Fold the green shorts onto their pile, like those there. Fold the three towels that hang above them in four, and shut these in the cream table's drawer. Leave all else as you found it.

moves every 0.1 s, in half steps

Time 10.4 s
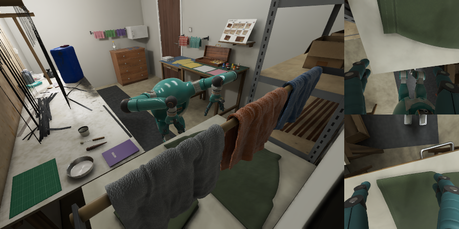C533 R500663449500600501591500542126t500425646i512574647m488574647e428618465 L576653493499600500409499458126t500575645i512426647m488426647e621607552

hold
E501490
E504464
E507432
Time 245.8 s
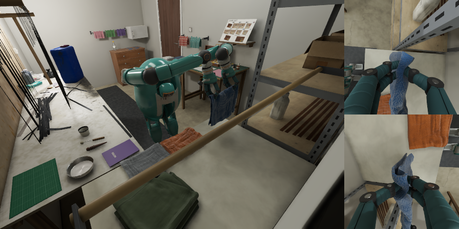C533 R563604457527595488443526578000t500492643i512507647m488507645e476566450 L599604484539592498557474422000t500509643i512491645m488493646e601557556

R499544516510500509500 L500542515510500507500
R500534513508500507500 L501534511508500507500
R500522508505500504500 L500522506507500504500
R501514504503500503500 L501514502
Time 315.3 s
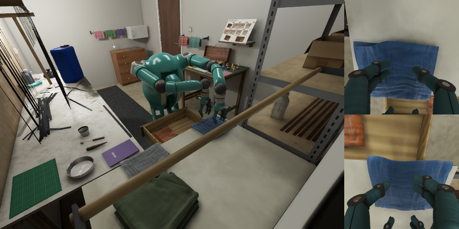C533 R561658495505600493573501568045t500468646i512530647m488531647e482601499 L580657470505600493419500441045t500531646i512470647m488469647e579585547

B502512500
B501507500
hold
hold
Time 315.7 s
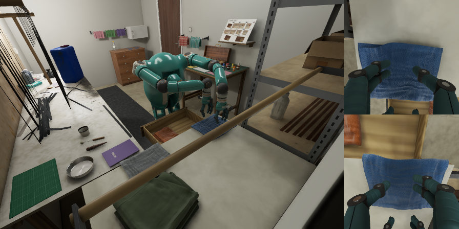C533 R564658496505600493573501568045t500468646i512530647m488531647e486601500 L582657471505600493419500441045t500531646i512470647m488469647e582585548

R500506500 L500506500
R501514501 L504514498
R507526504 L510528498
R507534504 L511536499
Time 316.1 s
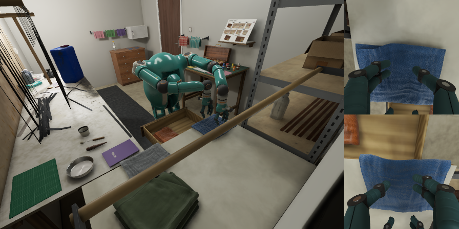C533 R564661497505600493573501568045t500468646i512530647m488531647e486603501 L584662470505600493419500441045t500531646i512470647m488469647e581587548

R507540504 L511540499
R507540504 L508540497
R506536503 L508538497
R504532501 L506532497
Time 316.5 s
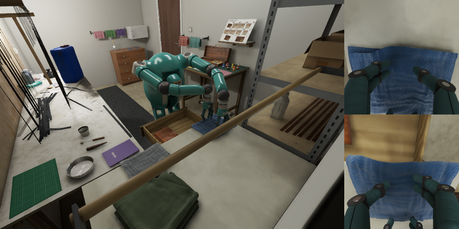C533 R566669497505600493573501568045t500468646i512530647m488531647e488607503 L586670470505600493419500441045t500531646i512470647m488469647e579593547

R501528499 L504528498
R500526500 L503526497
R500522500 L501522499
R500518500 L499518499
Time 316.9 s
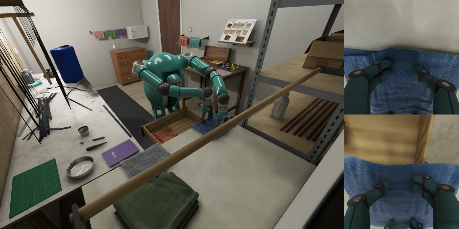C533 R566675497505600493573501568045t500468646i512530647m488531647e488609505 L586675469505600493419500441045t500531646i512470647m488469647e576597546

R501510499 L500510497
R500508497 L501508499
R499508499 L500506500500502500500
Lt500501500
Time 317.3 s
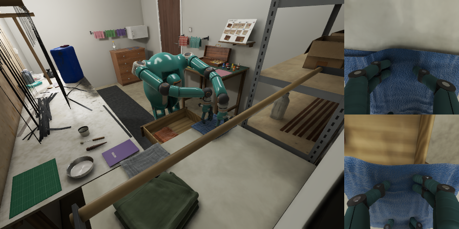C533 R566675497506600493573500568045t500468646i512530646m488530647e488609505 L586676469505600493419500442045t500531646i512469647m488469647e575598545

hold
Ri500501501m500501500
Rt500501499
Ri500502501
Ri500501501m500500501 L501504499500500500500t500499500i500501500m500501500
Rt500506499i500496500m500496499 Lt500495499i500504499m500504499
Rt500512498i500492499m500491498 Lt500490498i500507499m500507499
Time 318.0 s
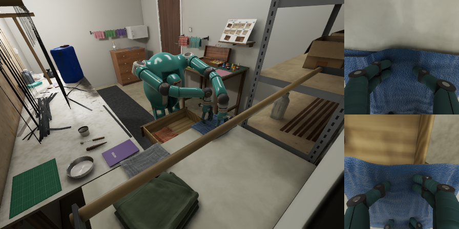C533 R566675497506600494573500568041t500471645i512529646m488529646e488610505 L586676469505600493419500441042t500530645i512471646m488471646e575598545

Rt500516496i500488498m500487497 Lt500488497i500509498m500509498
Rt500516495i500487497m500487497 L500504500t500488497i500510498m500510498
Rt500509498i500491499m500491499 Lt500490498i500509499m500509499
Rt500502501i500496501m500496501 Lt500496500i500505500m500505500
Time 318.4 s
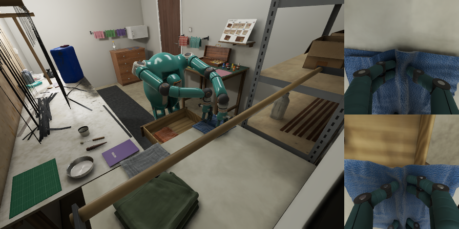C533 R566676497505600493573501568013t500486641i512517644m488516644e488610505 L586676469505600493419500442019t500516642i512481645m488481644e575599545

Rt500498503i500499502m500500502 Lt500500501i500501501m500502501
Rt500497502i500501501m500501501 Lt500502501m500500501
Rt500494502i500504501m500504501 Lt500505502i500497501m500498502
Rt500491502i500507501m500507501 Lt500508502i500495501m500495501
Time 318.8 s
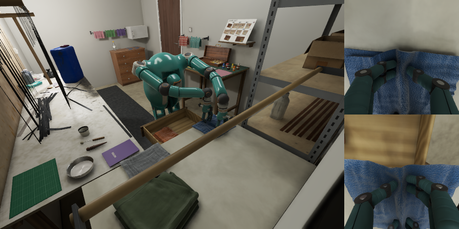C533 R566675497505600493573501568018t500482644i512517645m488517645e488610505 L586676469505600493419500442021t500519644i512481645m488481645e575598545

Rt500491502i500508502m500508501 Lt500508502i500494501m500494501
Rt500492502i500508503m500508502 Lt500507501i500494501m500494501
Rt500494501i500508502m500507501 Lt500506501i500495501m500494501
Rt500501500i500502501m500500501 Lt500499500i500501500m500499501
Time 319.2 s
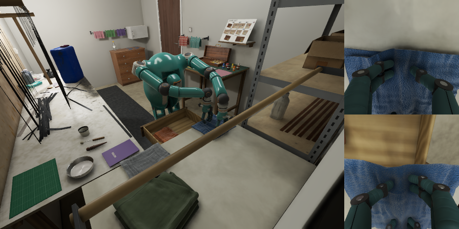C533 R566675497505600493573501568032t500474645i512522646m488524646e488610505 L586676469505600493419500442033t500526645i512476646m488477645e575598545

Rt500507498i500498500m500495499 Lt500492499i500506499m500505500
Rt500513497i500493499m500490498 Lt500484495i500512497m500511498
Rt500515495i500490498m500488497 Lt500479492i500516495m500515495
Rt500517494i500487496m500487496 Lt500482493i500515496m500515496
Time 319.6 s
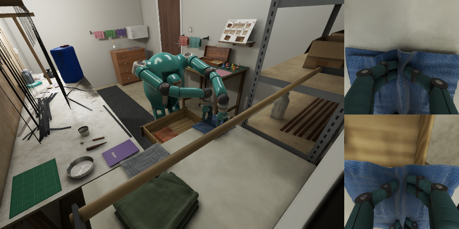C533 R566675497505600493573501568011t500487642i512515644m488515644e488610505 L586676469505600493419500442007t500511641i512487643m488486643e575599545

Rt500510497i500491498m500491498 Lt500492498i500508498m500508498
Rt500506499 Lt500495499i500505499m500505499
Rt500503500i500497500m500497500 Lt500497500i500504500m500504500
Rt500505499i500495499m500495499 Lt500495499i500505499m500505499
hold
Rt500510496i500491498m500490497 Lt500487494i500511496m500511496
Rt500512495i500490497m500489496
Rt500516492i500486495m500486494 Lt500484492i500514495m500514495
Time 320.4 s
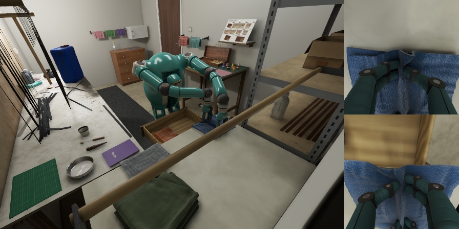C533 R566675497505600493573501568005t500490643i512512645m488512645e488610505 L586676469505600493419500442005t500510642i512488645m488488644e575598545

Rt500517491i500486494m500485494 Lt500483492i500514494m500514495
Ri500486494
Rt500517491i500486494 Li500514494m500514494
Lt500483491i500515494
Lm500515494
hold
hold
Lt500482491
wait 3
R500502500 L500500500
R500498500 L500498500
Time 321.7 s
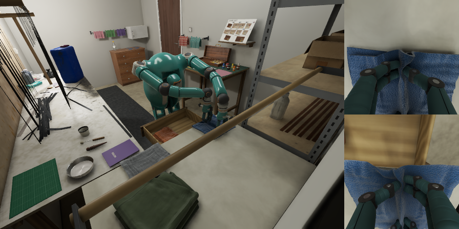C533 R566675497505600493573501568004t500490643i512511644m488511645e488610505 L586676469505600493419500442004t500510643i512489645m488489645e575598545

R500494500 L501492499
R499488499 L501486499
R500480500 L500480500
R500474500 L499476501
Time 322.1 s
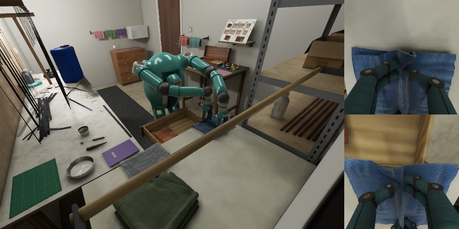C533 R566672497505600493573501568004t500490643i512511644m488511645e488608504 L586672469505600493419500442004t500510643i512489645m488489645e577596546

R500472500 L499474501
R500472500 L500472500i500516493
R500472503 L500472500
R499470501 L499472501
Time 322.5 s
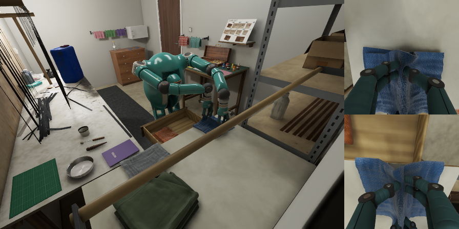C533 R566666497505600493573501568004t500490643i512511644m488511645e488605503 L586666469505600493419500442004t500510643i512489645m488489645e579592546

R499470501 L500470503
R499470501 L500468500
R499470501 L500470500
R499468501 L499470501
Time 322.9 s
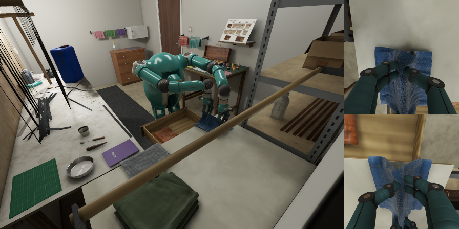C533 R565659497505600493573501568004t500490643i512511644m488511645e488602502 L586659470505600493419500442004t500510643i512489645m488489645e581588547

R499466504 L497468503
R499466504 L497466503
R497466503 L499466504
R496464504 L499464504
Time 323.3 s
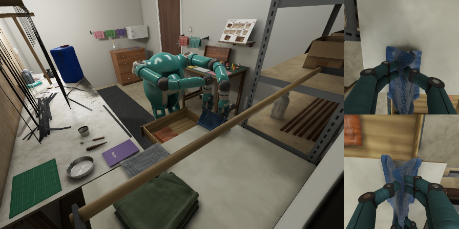C533 R565651498505600493573501568004t500490643i512511644m488511645e487598500 L585652470505600493419500442004t500510643i512489645m488489645e582583548

R497464506 L496464504
R496466504 L496466504
R497470503 L497470503
R499476504 L497476503
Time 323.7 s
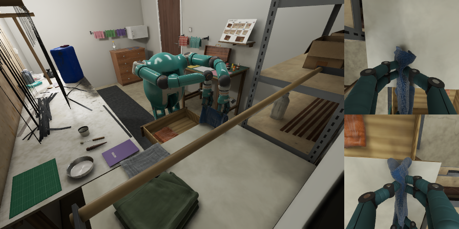C533 R564644499505600493573501568004t500490643i512511644m488511645e487594500 L585645471505600493419500442004t500510643i512489645m488489645e584579550

R499486504 L499484501
R499490501 L500490500
L500496500
hold
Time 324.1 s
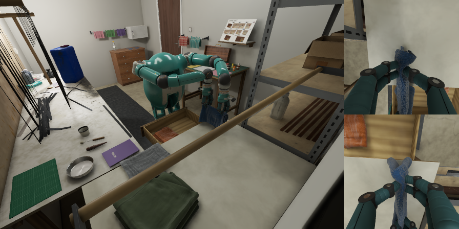C533 R564642499505600493573501568004t500490643i512511644m488511645e487593499 L584643471505600493419500442004t500510643i512489645m488489645e584577550

hold
hold
hold
hold
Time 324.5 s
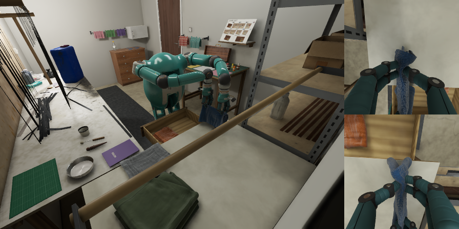C533 R564642499505600493573501568004t500490643i512511644m488511645e487593499 L585643471505600493419500442004t500510643i512489645m488489645e584577550

R501502501 L501502501
hold
hold
hold
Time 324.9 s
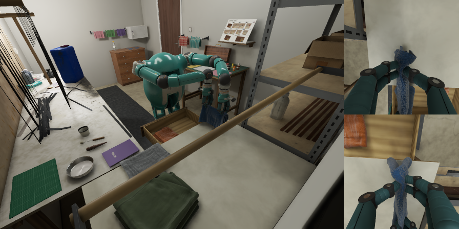C533 R564643499505600493573501568004t500490643i512511644m488511645e487593500 L585643471505600493419500442004t500510643i512489645m488489645e584577550

hold
hold
hold
hold
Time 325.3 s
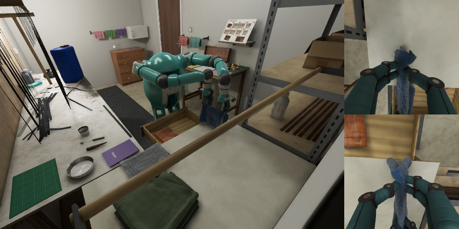C533 R564643499505600493573501568004t500490643i512511644m488511645e487593500 L585643471505600493419500442004t500510643i512489645m488489645e584577550

hold
hold
hold
hold
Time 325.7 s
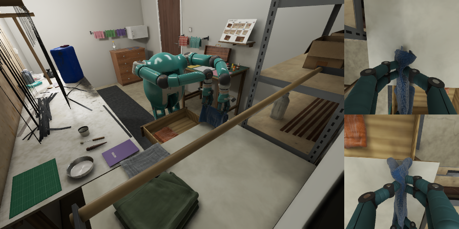C533 R564643499505600493573501568004t500490643i512511644m488511645e487593500 L585643471505600493419500442004t500510643i512489645m488489645e584577550

hold
hold
hold
hold
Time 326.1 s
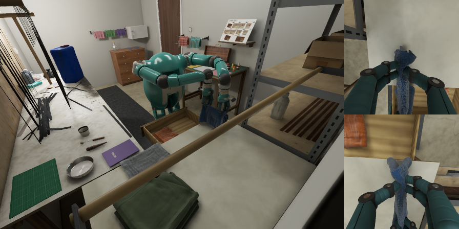C533 R564643499505600493573501568004t500490643i512511644m488511645e487593500 L585643471505600493419500442004t500510643i512489645m488489645e584577550

hold
hold
hold
hold
hold
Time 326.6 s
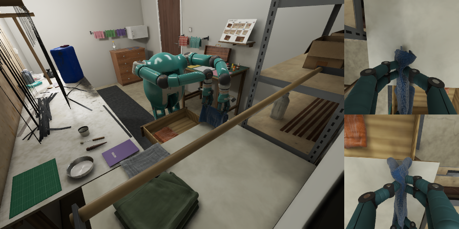C533 R564643499505600493573501568004t500490643i512511644m488511645e487593500 L585643471505600493419500442004t500510643i512489645m488489645e584577550

hold
hold
hold
hold
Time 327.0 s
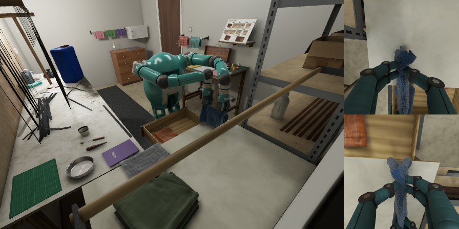C533 R564643499505600493573501568004t500490643i512511644m488511645e487593500 L585643471505600493419500442004t500510643i512489645m488489645e584577550

B494500500
B481497500
B466495499
B459493499
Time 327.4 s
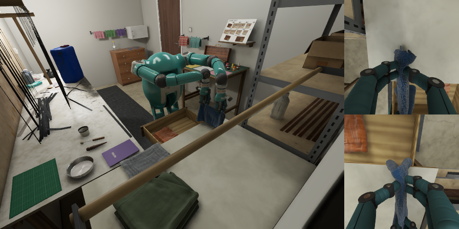C533 R559643507505600493573501568004t500490643i512511644m488511645e483593506 L579643479505600493419500442004t500510643i512489645m488489645e580577556

B463494499
B476496500
hold
hold
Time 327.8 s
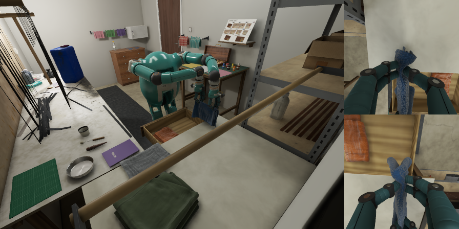C533 R553643515505600493573501568004t500490643i512511644m488511645e476593515 L573643487505600493419500442004t500510643i512489645m488489645e573577565

hold
hold
hold
hold
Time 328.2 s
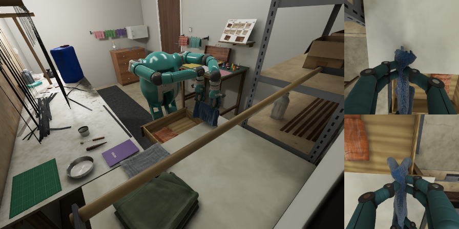C533 R553642514505600493573501568004t500490643i512511644m488511645e476593514 L573642486505600493419500442004t500510643i512489645m488489645e573577564

hold
hold
hold
hold
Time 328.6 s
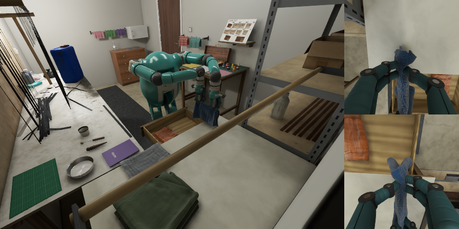C533 R553643514505600493573501568004t500490643i512511644m488511645e476593514 L574643486505600493419500442004t500510643i512489645m488489645e573577564

R500500500 L500500500
hold
L500502500
hold
